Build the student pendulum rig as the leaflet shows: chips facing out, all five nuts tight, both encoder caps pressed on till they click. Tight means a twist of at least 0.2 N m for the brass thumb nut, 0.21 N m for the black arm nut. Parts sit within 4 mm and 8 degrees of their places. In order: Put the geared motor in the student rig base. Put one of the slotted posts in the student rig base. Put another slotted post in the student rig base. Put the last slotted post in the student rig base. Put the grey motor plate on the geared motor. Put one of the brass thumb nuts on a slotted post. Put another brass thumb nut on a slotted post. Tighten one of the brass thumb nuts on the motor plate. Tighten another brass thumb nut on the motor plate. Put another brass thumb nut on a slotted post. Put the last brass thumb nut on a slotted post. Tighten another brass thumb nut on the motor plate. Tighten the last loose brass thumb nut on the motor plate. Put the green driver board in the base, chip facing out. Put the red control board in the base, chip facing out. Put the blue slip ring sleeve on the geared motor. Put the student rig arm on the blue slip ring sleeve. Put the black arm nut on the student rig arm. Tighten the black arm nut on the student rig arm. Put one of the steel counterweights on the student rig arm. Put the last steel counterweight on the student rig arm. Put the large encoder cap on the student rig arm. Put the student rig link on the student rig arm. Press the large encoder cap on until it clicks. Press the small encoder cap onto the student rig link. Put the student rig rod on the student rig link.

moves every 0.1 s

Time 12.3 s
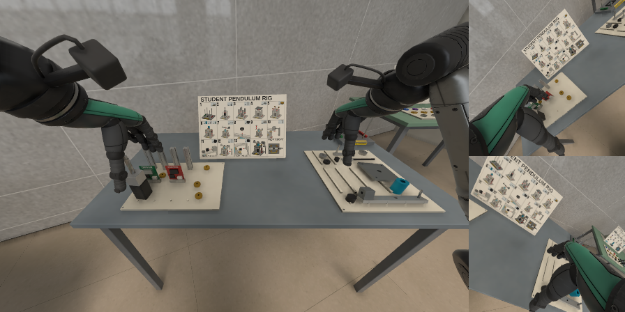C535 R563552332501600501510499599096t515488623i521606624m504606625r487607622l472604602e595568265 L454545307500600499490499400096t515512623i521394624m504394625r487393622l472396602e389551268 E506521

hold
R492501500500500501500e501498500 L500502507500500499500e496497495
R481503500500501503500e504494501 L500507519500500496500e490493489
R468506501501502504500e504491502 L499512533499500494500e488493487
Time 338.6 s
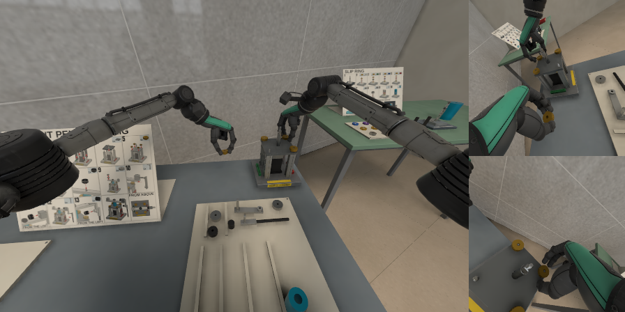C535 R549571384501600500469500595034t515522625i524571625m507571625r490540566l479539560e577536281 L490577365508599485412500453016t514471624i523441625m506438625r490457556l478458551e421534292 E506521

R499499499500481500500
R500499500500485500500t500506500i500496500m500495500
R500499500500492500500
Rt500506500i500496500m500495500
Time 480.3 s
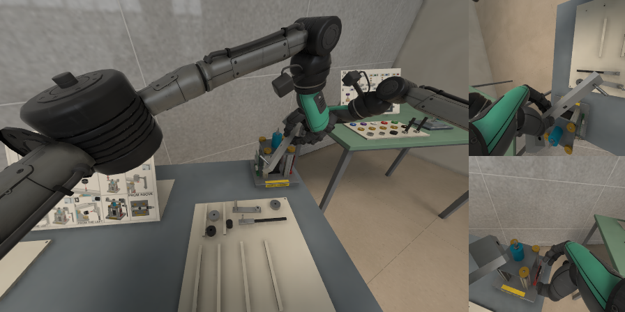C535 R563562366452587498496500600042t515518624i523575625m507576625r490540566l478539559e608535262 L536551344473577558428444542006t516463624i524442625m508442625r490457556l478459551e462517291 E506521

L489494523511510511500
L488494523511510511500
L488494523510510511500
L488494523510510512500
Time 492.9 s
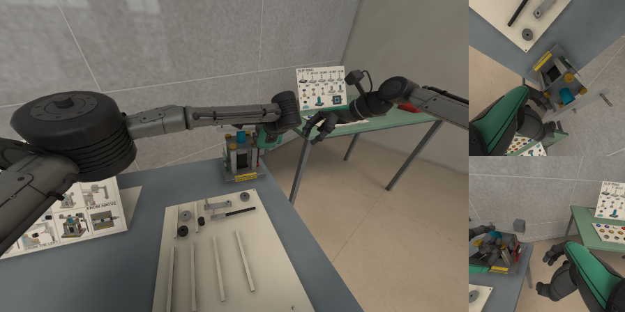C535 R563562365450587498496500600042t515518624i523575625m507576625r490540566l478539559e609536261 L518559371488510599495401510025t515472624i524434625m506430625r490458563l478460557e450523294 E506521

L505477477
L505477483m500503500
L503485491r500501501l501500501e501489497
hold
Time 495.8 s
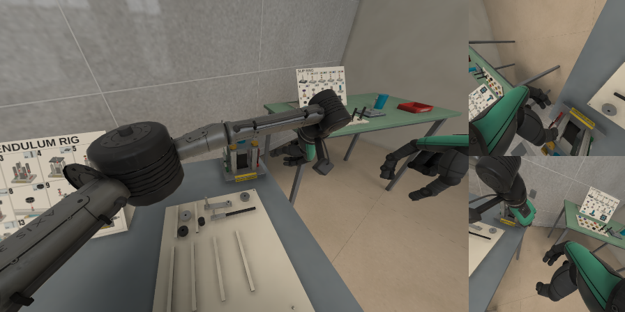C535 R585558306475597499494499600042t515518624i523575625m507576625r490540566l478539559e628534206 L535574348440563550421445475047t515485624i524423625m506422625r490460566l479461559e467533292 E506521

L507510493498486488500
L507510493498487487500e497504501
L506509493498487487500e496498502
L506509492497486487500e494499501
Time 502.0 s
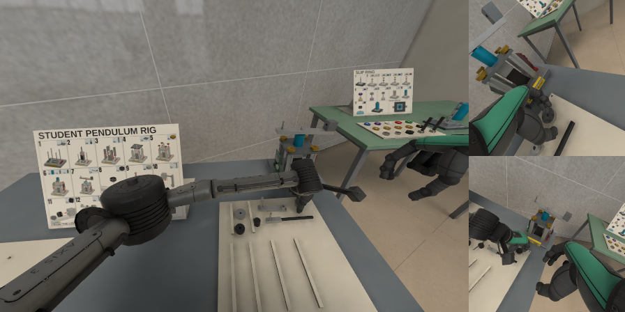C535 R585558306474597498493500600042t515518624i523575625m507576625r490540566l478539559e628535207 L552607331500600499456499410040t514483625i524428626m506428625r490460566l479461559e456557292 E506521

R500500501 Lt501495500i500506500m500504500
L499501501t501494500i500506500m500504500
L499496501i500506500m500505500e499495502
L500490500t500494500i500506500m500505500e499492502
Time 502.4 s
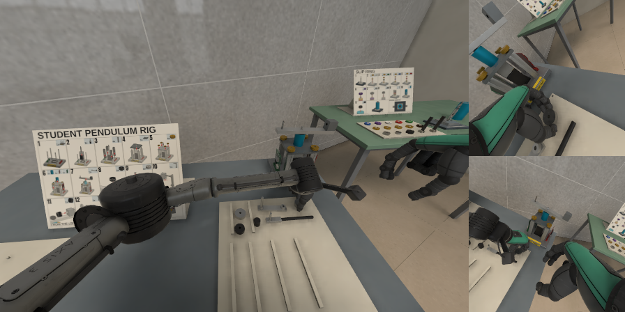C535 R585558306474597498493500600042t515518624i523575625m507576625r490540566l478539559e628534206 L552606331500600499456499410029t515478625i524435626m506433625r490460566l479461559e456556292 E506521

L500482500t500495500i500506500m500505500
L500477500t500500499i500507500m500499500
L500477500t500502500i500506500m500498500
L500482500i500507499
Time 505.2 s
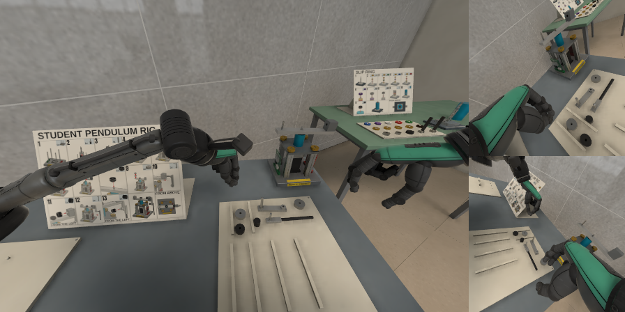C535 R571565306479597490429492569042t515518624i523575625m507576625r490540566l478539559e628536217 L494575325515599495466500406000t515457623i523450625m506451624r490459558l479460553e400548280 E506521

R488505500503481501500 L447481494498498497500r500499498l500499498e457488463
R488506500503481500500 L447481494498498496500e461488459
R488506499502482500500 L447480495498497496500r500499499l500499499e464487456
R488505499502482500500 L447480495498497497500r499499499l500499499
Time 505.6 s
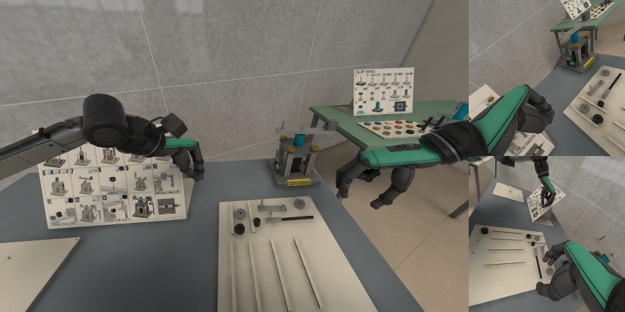C535 R566568305481598488412489547042t515518624i523575625m507576625r490540566l478539559e627537225 L471567322521598493470500405000t515456623i523450625m506451624r490458557l478459551e384542263 E506521

R488506499502481500500 L449481494498498497500r499499499
R489505500503481500500 L454483495499498497500r500499499
R489505500502482501500 L462486496499498497500
R488506499502482501500 L475491498r500499500
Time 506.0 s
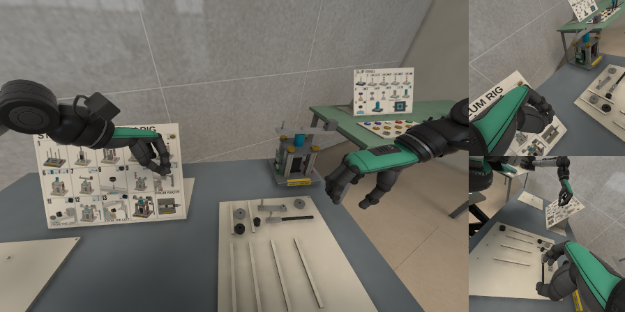C535 R562570305484598487403488521042t515518624i523575625m507576625r490540566l478539559e625538233 L454560320525597493472500404000t515456623i523450625m506451624r490457556l478458551e375537245 E506521

R488506499502482500500e493500520 L489496499
R488506500503481500500
R488505500503481500500
R488506499502482500500
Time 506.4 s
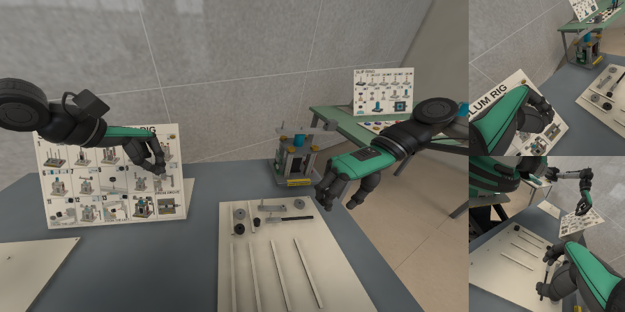C535 R556573305488598487401487493042t515518624i523575625m507576625r490540566l478539559e621539242 L452560320525597492472499404000t515456623i523450625m506451624r490457556l478458551e374536243 E506521

R488506499502482500500
R488506499503482500500
R488505499503481500500
R489505499502481500500
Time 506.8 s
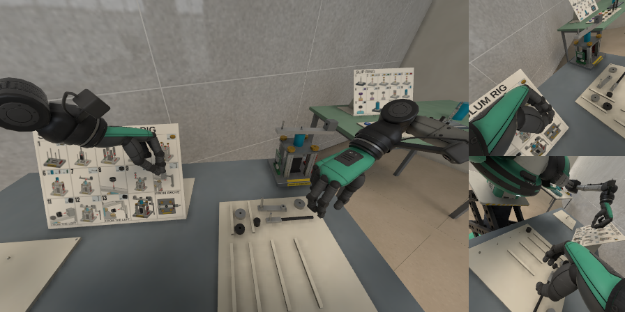C535 R551575305492599488407488466042t515518624i523575625m507576625r490540566l478539559e617541250 L452560320525597492472499404000t515456623i523450625m506451624r490457556l478458551e374536243 E506521

R488506499502481500500e487500519
R488506499502482500500
R488505499503482500500
R488506499503482500500
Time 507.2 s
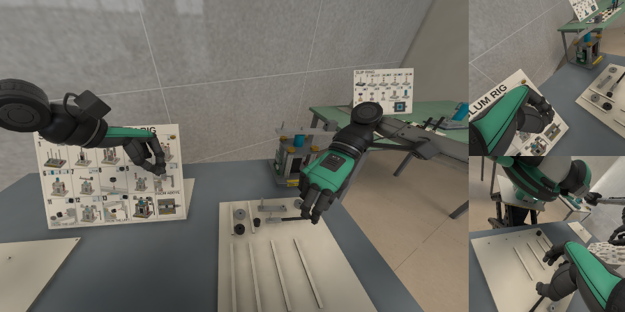C535 R546578305495599490419490442042t515518624i523575625m507576625r490540566l478539559e611542258 L452560320525597492472499404000t515456623i523450625m506451624r490457556l478458551e374536243 E506521

R488506499502482500500
R488506500502481500500
R488506499502481500500
R488506499503482500500e486499514
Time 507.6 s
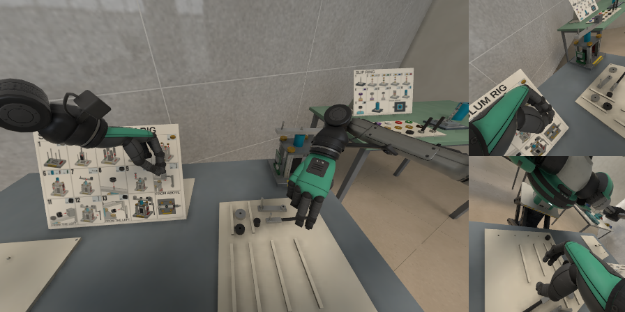C535 R541581304498600492438492422042t515518624i523575625m507576625r490540566l478539559e605543265 L452560320525597492472499404000t515456623i523450625m506451624r490457556l478458551e374536243 E506521

R489506499503482500500e486498513
R489505499502482500500
R488505499502481501500 L500499500
R488506499503481501500e484498512
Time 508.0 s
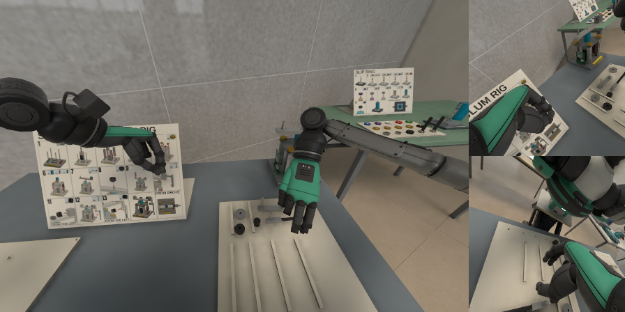C535 R536584304499600495462495408042t515518624i523575625m507576625r490540566l478539559e598543270 L452560320525597492472499404000t515456623i523450625m506451624r490457556l478458551e374536243 E506521

R488505499503482500500e485492511
R488505499503482500500e485488511
R488505499502482500500e485487510
R490505499502484500500e486486509
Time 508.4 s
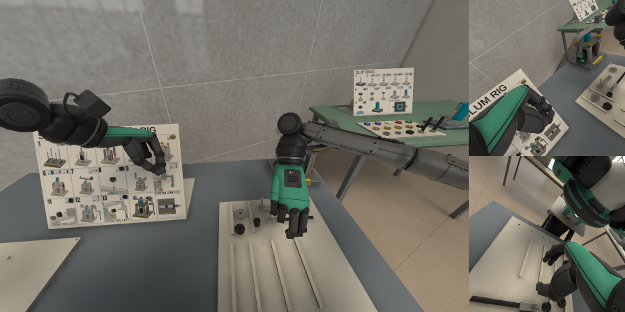C535 R531586304500600498488498401042t515518624i523575625m507576625r490540566l478539559e592539275 L452560320525597492472499404000t515456623i523450625m506451624r490457556l478458551e374536243 E506521

R492504499502487500500e490486506
R495503499501492500500e493489504
hold
R500499500500499500500
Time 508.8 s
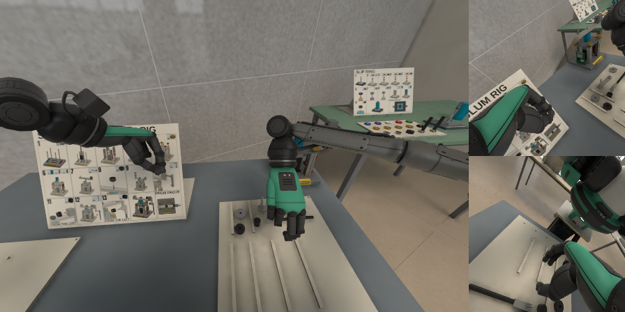C535 R529587304500600500498500400042t515518624i523575625m507576625r490540566l478539559e588535276 L452560320525597492472499404000t515456623i523450625m506451624r490457556l478458551e374536243 E506521

hold
hold
R488501502500496500500e489495505
R476503506501492500500e475491511
R464504509501488501500e462492515
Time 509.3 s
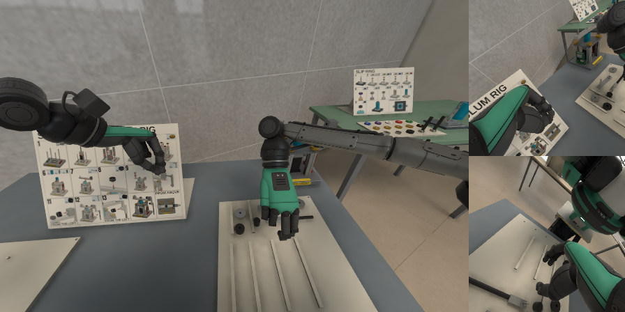C535 R525588305500600500504500400042t515518624i523575625m507576625r490540566l478539559e583533279 L452560320525597492472499404000t515456623i523450625m506451624r490457556l478458551e374536243 E506521

R458504511501485501500e452490515
R455505511501484500500e446493513
R456506511502484500500e446500509
R467512508501488501500e460505504
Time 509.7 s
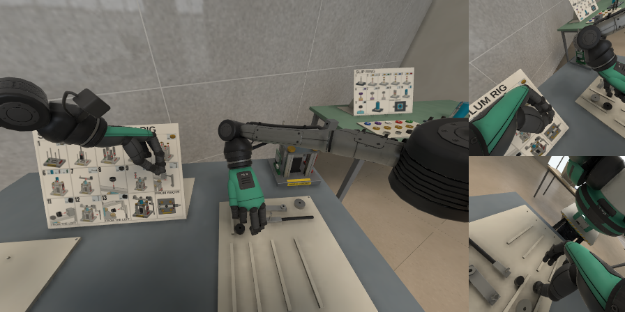C535 R507590310500600501526501404042t515518624i523575625m507576625r490540566l478539559e561531284 L452560320525597492472499404000t515456623i523450625m506451624r490457556l478458551e374536243 E506521

R480515505501493501500e475508502
R492511502501497501500
R498504501
hold
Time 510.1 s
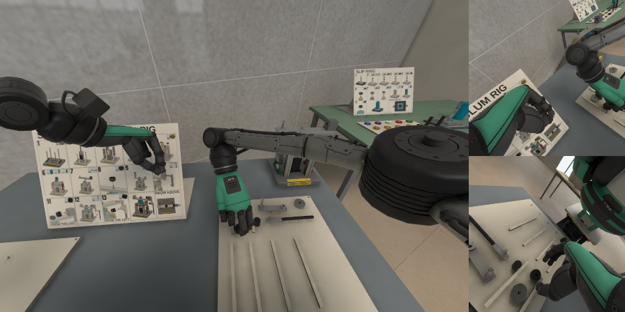C535 R501594311499600501533502405042t515518624i523575625m507576625r490540566l478539559e555533285 L452560320525597492472499404000t515456623i523450625m506451624r490457556l478458551e374536243 E506521

hold
R500511499t500503500i500498500m500498500
R500523500i500499500m500499500
R500527500t501509499i500497500m500496499r500501498l501500499
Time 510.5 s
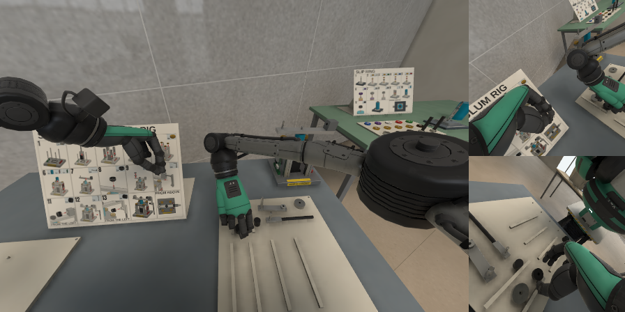C535 R501599311498600502533502405039t515520624i523574625m507574625r490540566l478539559e554536285 L452560320525597492472499404000t515456623i523450625m506451624r490457556l478458551e374536243 E506521

R500522500t500501500i501500500m500499500r500501500l501500500
R500512500t500506499i500497500m500497500r500500499l500500499
R500504500t500497500i500499500m500500501r500500501l500500501
hold
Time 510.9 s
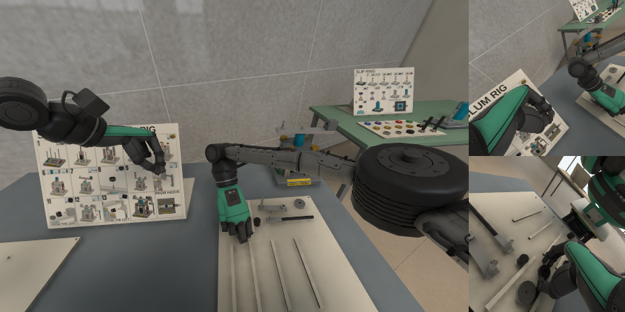C535 R501605311499600502533502405032t515525624i524572625m507572625r490540565l479539559e554539285 L452560320525597492472499404000t515456623i523450625m506451624r490457556l478458551e374536243 E506521

Rt500500501i500498500m500498500
Rt500503501i500496500m500495500
Rt500504500i500496500m500495500
Rt500505500i500496500m500495500
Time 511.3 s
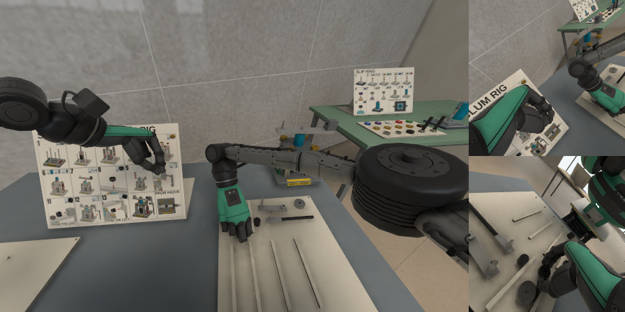C535 R501605311498600502533502405028t515525625i524569625m507568625r490541566l479539560e554539285 L452560320525597492472499404000t515456623i523450625m506451624r490457556l478458551e374536243 E506521

Rt500505500i500496500m500495500
Ri500496500m500495500
Rt500499500i500496500m500499500
Ri500495500
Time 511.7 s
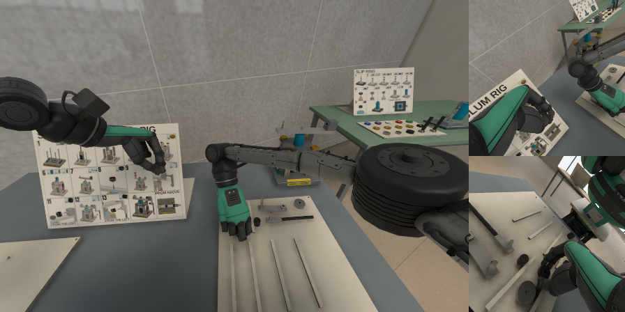C535 R501605311498600502533502405022t515527625i524564625m507565626r490541566l479539560e554539285 L452560320525597492472499404000t515456623i523450625m506451624r490457556l478458551e374536243 E506521

Rt500507499i500499500m500497499l500500499
Rt501514497i499498499m499494498r500500497l500500498
Rl501500497
Rt501512496i499496498m500493497r500500497
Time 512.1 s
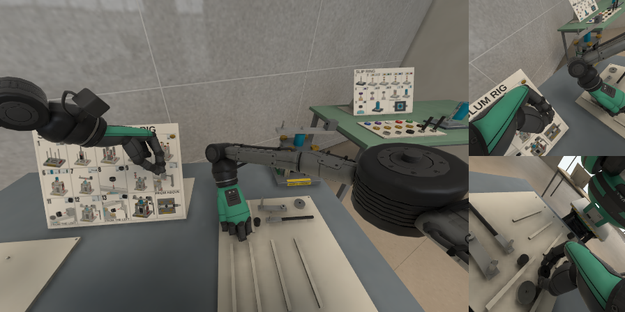C535 R501605311498600502533502405020t515529625i523564625m506565626r490540564l479539558e554539285 L452560320525597492472499404000t515456623i523450625m506451624r490457556l478458551e374536243 E506521

Rt501512496i499495498r500500497l501501497
Ri500494498m500492497r500500497
Rt500513497r500500497l500500498
R500498500r500500497l500500498
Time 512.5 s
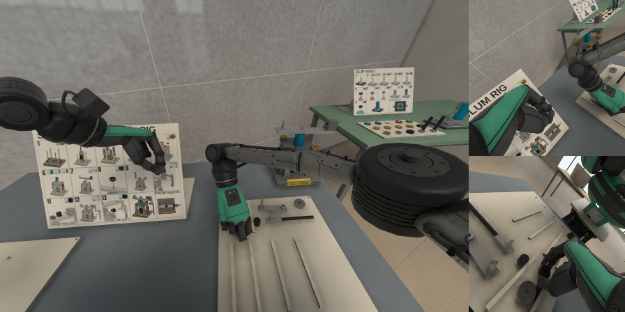C535 R501605311498600502533502405020t516529624i524564625m506564625r490540561l479540555e554539285 L452560320525597492472499404000t515456623i523450625m506451624r490457556l478458551e374536243 E506521

R500495500t500514496i499495499l500500498
R500490500r500501497l500501498e500492500
R501485499l500501498e501489500
R501481499t501514496i499494499m500491497
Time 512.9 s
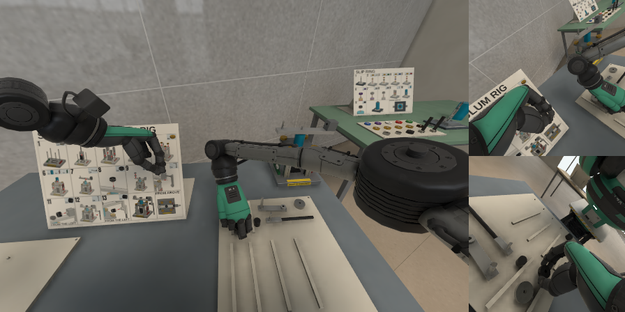C535 R501602311499600502533502405019t516530624i524564625m506564626r490541557l479540552e554537285 L452560320525597492472499404000t515456623i523450625m506451624r490457556l478458551e374536243 E506521

R500479499t501515496r500501499l500501499
R500481500i499494498
R500488500r499501499
Rt501516495i499493498m499490496r499501499
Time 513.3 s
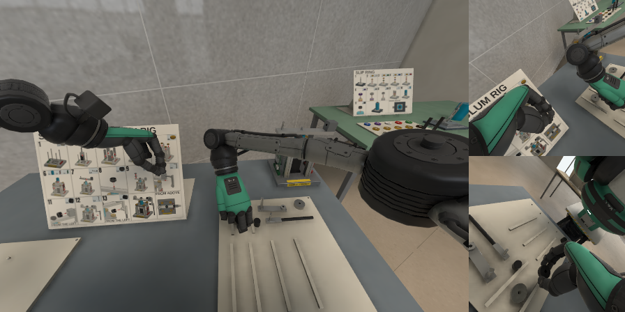C535 R501595311498600502532502405019t516529624i524564625m507564626r490542556l478541551e555534285 L452560320525597492472499404000t515456623i523450625m506451624r490457556l478458551e374536243 E506521

hold
hold
Rt501517495
R501498500 L501500501t502484493m499507496
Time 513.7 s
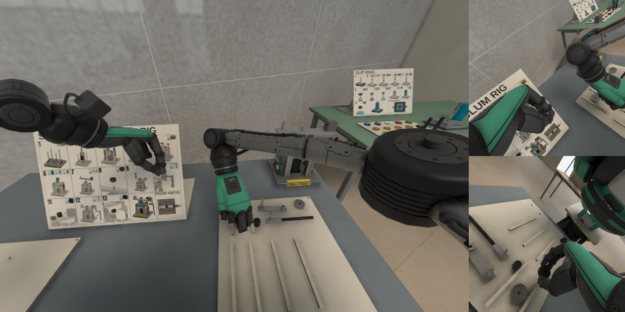C535 R501594311498600502532502405019t516530624i524563625m506564626r490543556l478541551e555534285 L452560320525597492472499404000t515456623i523450625m506451624r490457556l478458551e374536243 E506521

R503493502500504500500 L508500506500502500500t501494497i500500499m500498499r500501502l500501501
R505487505500509500500 L517501513500505501500t500513501i503481503m501483502r500501504l501502505
R508481509500514500500 L527502521500508501500t500527502i502474501m501476502r500503507l500501506
R509476511500517500500e511489499 L533503526501509502500t500527502i500482500m501476501r500502507l501502507
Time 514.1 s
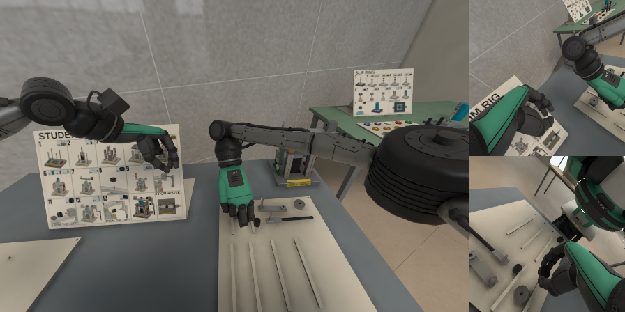C535 R503589313499600502521502402019t516530624i524564625m506564626r490543556l478541551e558532285 L459561325524597490466499406017t515467624i525434627m506437626r490459560l478460555e378539253 E506521

R510474511499519500500e512487498 L537503528501510502500i498488498r500501505
R511473511499519500500 L538503529501511501500
R511472511500519500500 L538502530502511501500m500498500r500500502l500500501e533504540
R511473511500519500500 L539502530502511502500r500500501e534501536
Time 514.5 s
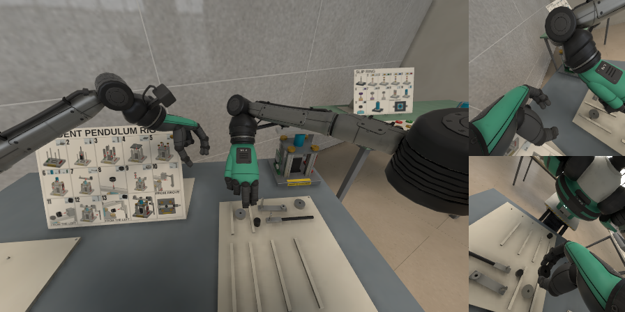C535 R508578318499600502493501400019t516530624i524564625m506564626r490543556l478541551e563527284 L474562338520597487451499413046t515484624i523423625m507423625r490460565l479461559e390543272 E506521

R511473511500519500500 L539502530502511502500
R511475511500519500500 L538503530502510501500
R511478511500520500500 L537503529502510501500
R510481511500519500500 L535502527502510501500
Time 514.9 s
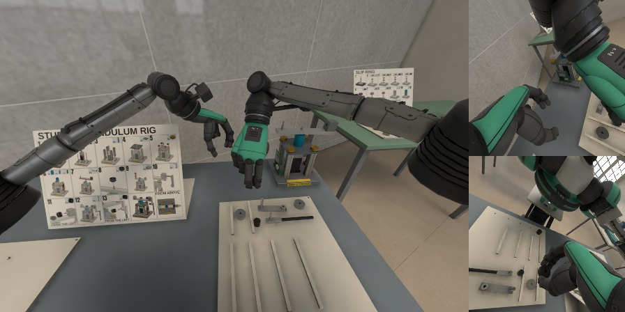C535 R512568323499600502465501406019t516530624i524563625m506564626r490543556l478541551e568524282 L491564350515598486438498421047t515484624i523422625m507422625r490460566l479461560e407543285 E506521

R510484511500519501500 L529502522502508501500
R510487511500519501500e512494497 L521501517502506501500
R510492511500519500500e512493496 L511501510501503500500
R510495511500519500500
